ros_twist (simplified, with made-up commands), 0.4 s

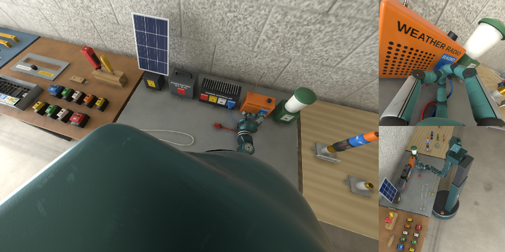R 626 8 50, 99 -12 -7, -11 -99 6, 1, tips 0 3 145, 10 6 151, -10 6 151. Base. Head 41 64. Camera 72 40 720, 33 29 -90, 66 -75 0

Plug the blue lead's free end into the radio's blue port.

twist: {linear: {x: -0.018, y: -0.004, z: 0.002}, angular: {x: 0.00, y: 0.00, z: 0.00}}
gripper: {position: 0.050}
thumb: {thumb_x: 0.000, thumb_y: 0.000, thumb_z: 0.000}
index: {index_x: 0.000, index_y: 0.000, index_z: 0.000}
middle: {middle_x: 0.000, middle_y: 0.000, middle_z: 0.000}
cmd_vel: {linear: {x: 0.000, y: 0.000}, angular: {z: 0.000}}
head: {pan: 0.00, tilt: 0.00}
